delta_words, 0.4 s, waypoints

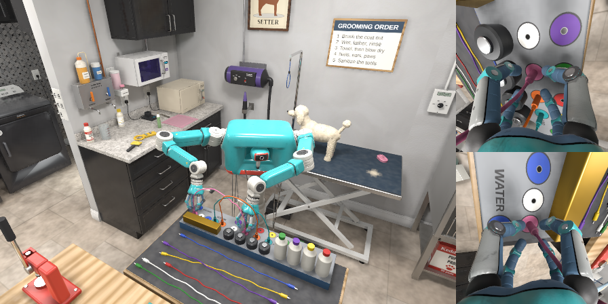R -182 933 1093, -11 93 -34, -88 -25 -41, 32, tips 0 -22 123, 24 0 123, 0 23 123, -22 0 123. L 80 934 952, -22 93 -29, -14 27 95, 45, tips 0 28 123, 29 0 123, 0 -30 123, -28 0 123. Base. Camera 1923, 0 48 88, 100 1 0

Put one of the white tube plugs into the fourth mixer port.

R left 1 up 51 away 72 tipaway 4 ccw 9 tipleft 16 close 1t500500500i500500500m500500500r500500500 L right 55 up 63 away 68 tipnear 2 ccw 3 tipleft 1 close 1t500500500i500500500m500500500r500500500 B500500500
